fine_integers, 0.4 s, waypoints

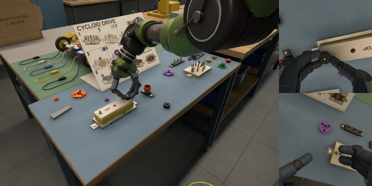R 392 -317 131, 45 -13 -88, 21 -95 25, 49, tips 0 -34 131, 12 33 132, -12 33 132. L 506 19 61, -2 -4 -100, 49 87 -4, 15, tips 0 17 143, 12 -18 146, -12 -14 145. Base. Camera 151 449 449, 47 -68 -56, -83 -56 0
39229,-31739,13078,28427,3896,6490,4930,0,-3367,13064,1152,3274,13185,-1151,3272,13183,50572,1911,6080,-7945,-30321,641,1540,0,1686,14326,1151,-1767,14586,-1152,-1362,14509,0,0,0

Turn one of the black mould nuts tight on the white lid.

39154,-31699,13118,28423,3893,6507,4938,0,-3343,13029,1151,3340,13189,-1152,3339,13187,50250,2054,6112,-8556,-30084,643,91,0,-1834,12215,1152,1440,12885,-1151,1327,13039,-6,7,1
